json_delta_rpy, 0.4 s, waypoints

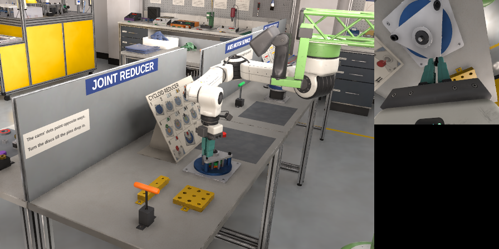R 670 141 946, 0 0 -100, -88 48 0, 12. Base. Camera 364 1418 1570, 27 -89 -36, -95 -31 4

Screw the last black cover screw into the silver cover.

{"arm": {"position": {"x": 0.4, "y": -1.1, "z": -8.3}, "rotation": {"roll": 0.1, "pitch": 0.1, "yaw": 8.0}, "grip": 0.00}, "base": {"forward": 0.1, "left": 0.0, "turn_left": 0.0}}
